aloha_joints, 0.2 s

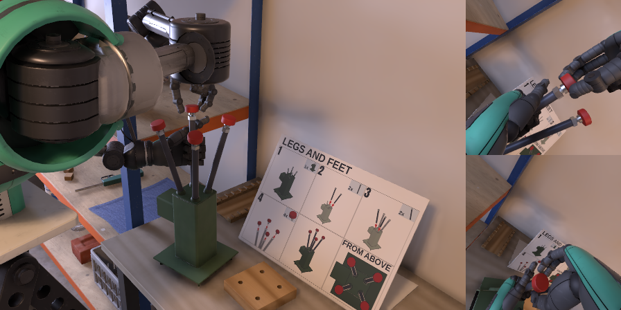R joints 84 -6 -94 63 54 -93 86, 515 84 394, -15 -14 -98, 94 -34 -9, 35, tips 15 21 125, 24 70 125, 6 71 125, -9 40 59, -22 40 53. L joints 27 36 -66 80 51 25 96, 508 18 316, 23 -96 15, -96 -20 19, 0, tips 64 -98 78, 23 -44 57, 5 -45 54, -12 -44 54, -28 -42 62. Torso joints 439. Base. Camera -284 -741 897, 66 58 -48, 66 -75 1
[0.472, 0.621, -1.149, 1.403, 0.896, 0.432, 1.682, 0.00, 0.064, -0.098, 0.078, 0.023, -0.044, 0.057, 0.005, -0.045, 0.054, -0.012, -0.044, 0.054, -0.028, -0.042, 0.062, 1.464, -0.100, -1.635, 1.103, 0.937, -1.628, 1.500, 0.36, 0.015, 0.021, 0.125, 0.024, 0.070, 0.125, 0.006, 0.071, 0.125, -0.009, 0.040, 0.059, -0.022, 0.040, 0.053, 0.439, 0.000, 0.000, 0.000]

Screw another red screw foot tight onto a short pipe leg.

[0.452, 0.623, -1.124, 1.426, 0.910, 0.396, 1.639, 0.00, 0.065, -0.095, 0.080, 0.023, -0.045, 0.056, 0.005, -0.047, 0.053, -0.012, -0.045, 0.052, -0.028, -0.042, 0.061, 1.463, -0.008, -1.622, 1.218, 0.944, -1.525, 1.346, 0.36, 0.015, 0.022, 0.124, 0.024, 0.071, 0.125, 0.006, 0.071, 0.125, -0.010, 0.041, 0.062, -0.022, 0.040, 0.056, 0.439, 0.000, 0.000, 0.000]
